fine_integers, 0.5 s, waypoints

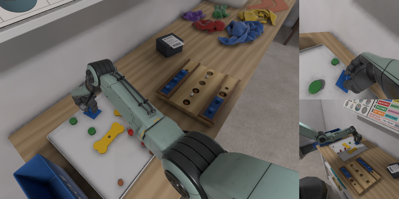R 828 21 36, 0 0 -100, 95 30 0, 14, tips 19 40 149, 31 73 150, 8 72 150, -13 49 80. Base. Camera 362 101 573, 47 -42 -78, -69 -72 -3
82759,2061,3612,-18512,-25336,40,1396,1943,3963,14895,3121,7315,15007,810,7222,15022,-1338,4875,7971,0,0,0

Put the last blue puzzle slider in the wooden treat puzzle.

82760,2058,3616,-18512,-25337,40,0,2032,4829,14719,2985,6820,14970,820,6735,14899,-1338,4875,7671,17,2,0
